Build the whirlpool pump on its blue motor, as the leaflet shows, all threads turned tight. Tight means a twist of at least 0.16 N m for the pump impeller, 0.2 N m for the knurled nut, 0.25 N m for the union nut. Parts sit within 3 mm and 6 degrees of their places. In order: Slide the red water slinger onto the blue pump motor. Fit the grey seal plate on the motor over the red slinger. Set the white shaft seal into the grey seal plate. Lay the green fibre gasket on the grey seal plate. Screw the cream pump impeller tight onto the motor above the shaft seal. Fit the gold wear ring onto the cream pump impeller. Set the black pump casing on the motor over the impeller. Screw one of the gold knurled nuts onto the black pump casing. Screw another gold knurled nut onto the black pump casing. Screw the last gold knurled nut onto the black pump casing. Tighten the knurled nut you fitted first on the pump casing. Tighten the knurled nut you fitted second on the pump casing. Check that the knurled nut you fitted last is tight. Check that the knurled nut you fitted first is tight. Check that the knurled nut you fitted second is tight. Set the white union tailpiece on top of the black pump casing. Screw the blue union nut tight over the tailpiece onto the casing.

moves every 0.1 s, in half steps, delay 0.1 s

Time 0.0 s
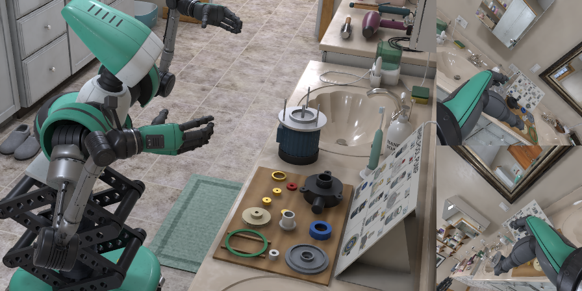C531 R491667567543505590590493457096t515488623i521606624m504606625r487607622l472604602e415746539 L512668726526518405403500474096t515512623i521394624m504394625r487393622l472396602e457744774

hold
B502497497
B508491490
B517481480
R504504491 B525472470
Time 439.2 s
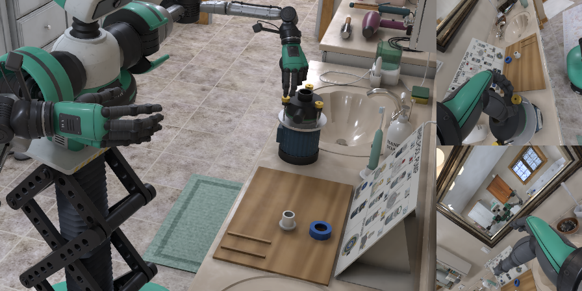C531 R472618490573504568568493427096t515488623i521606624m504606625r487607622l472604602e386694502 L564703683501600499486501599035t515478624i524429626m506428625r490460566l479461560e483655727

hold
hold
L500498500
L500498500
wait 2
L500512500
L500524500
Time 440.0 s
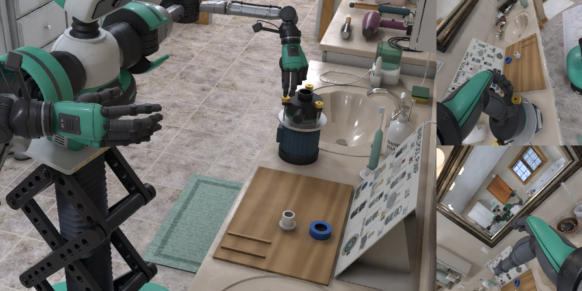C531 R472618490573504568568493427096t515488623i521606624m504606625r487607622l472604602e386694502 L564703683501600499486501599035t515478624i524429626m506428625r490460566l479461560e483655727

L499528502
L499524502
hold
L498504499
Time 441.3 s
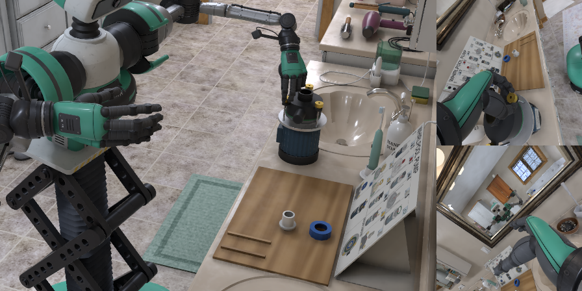C531 R472618490573504568568493427096t515488623i521606624m504606625r487607622l472604602e386694502 L563708683501600499486501599023t515473624i524437626m506435625r490460566l479461560e483655727

Lt500496500i500500499m500499499
Lt500495499i499506499m500504499
Lt501485495i498513497m500511497r500500497l500500498
Lt503474490i497519494m499517494
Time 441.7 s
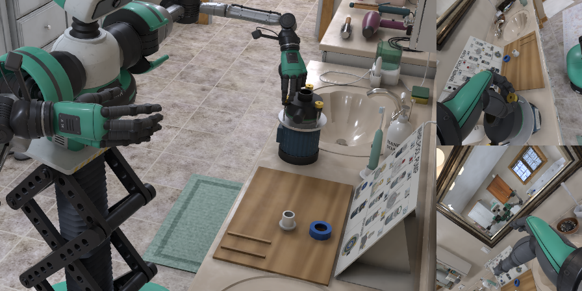C531 R472618490573504568568493427096t515488623i521606624m504606625r487607622l472604602e386694502 L563708683501600499486501599019t515470624i524438626m506436625r490460566l479461560e483655727

Lt503471488i497519492m499517492r500500497l501500497
Lt503470488i497519493m499517493r500500497
L501500503498508499500r500500497l501499497
L501500503498518499500r500500497
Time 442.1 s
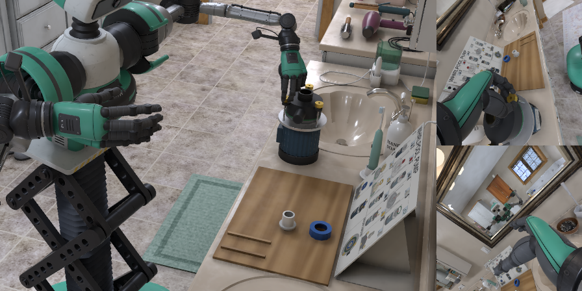C531 R472618489573504568568493427096t515488623i521606624m504606625r487607622l472604602e386694502 L563708683501600499486501599015t516470624i525441626m506438625r490460562l479461556e483655727

L501500503500534500500r500500497l500500498
L501500503502546501500i495518492l500500498
L501500503502536501500t500470487i495519492r500499497l500500498
hold
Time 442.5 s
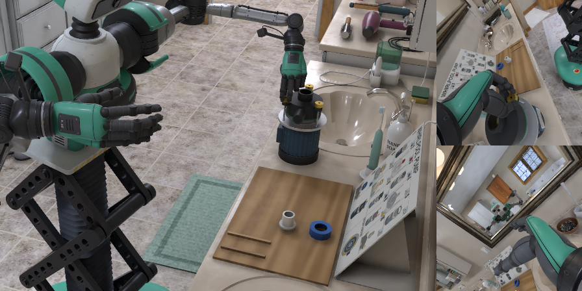C531 R472618489573504568568493427096t515488623i521606624m504606625r487607622l472604602e386694502 L564708683501600499512501599015t520469624i524439626m505440625r490460559l479460553e489655724

L498500504500504500500t497471488m500514493l500499498
Lt496471488r499499499
hold
L501500503500504500500
L501500503500524500500t495471488m501514493r500499499l500499500
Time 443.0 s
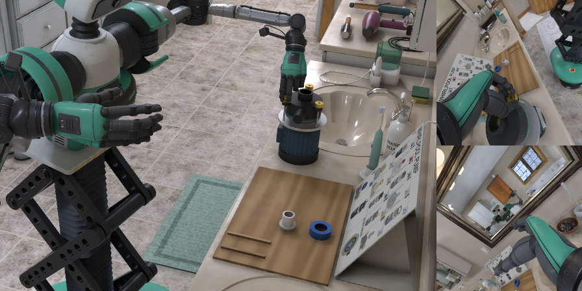C531 R472618489573504568568493427096t515488623i521606624m504606625r487607622l472604602e386694502 L563708683501600499514501599014t519469624i524439626m504440625r490458557l479459551e489655724

L501500503500542500500
L501500503500536500500
Lt492472488
hold
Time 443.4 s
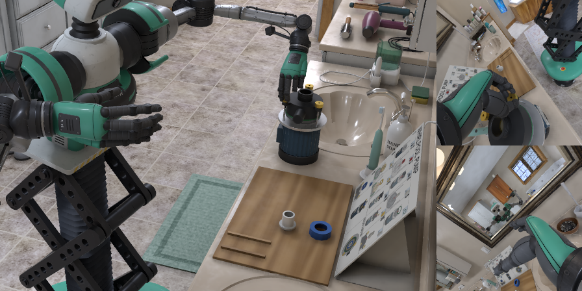C531 R472618489573504568568493427096t515488623i521606624m504606625r487607622l472604602e386694502 L564708683501600498533502594013t522467624i524439626m504440625r490457556l478458551e494655721

Lt489473488
Lt496480493i497516495m501511495
Lt496493498i499505498m501504498
Lt500501500i500499500m500499500
Lt499501500
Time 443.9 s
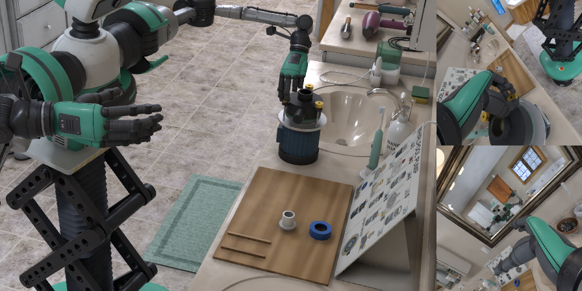C531 R472618489573504568568493427096t515488623i521606624m504606625r487607622l472604602e386694502 L564708683501600498534502594014t523468624i525439627m504439625r490457556l478458551e494655721

L497500501t499502500i499499500m500498500
Lt499502500i499499500m500498500
Lt498506500i499494499m500495500r500501501l500501501
Lt495509500i500489498m501490499r500501504l500500503
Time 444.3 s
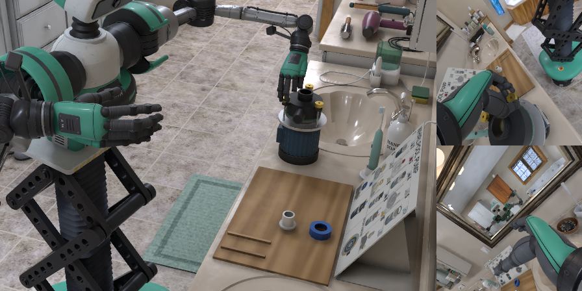C531 R472618490573504568568493427096t515488623i521606624m504606625r487607622l472604602e386694502 L564708683501600498534501594020t523471624i524436627m504436626r490457556l478458551e494655721

Lt494506500i500492499m501490499l500501504
Li500497500m502495500r500501507
Lt497501500m501500500r500501505l501502504
Lm501502500r500501505
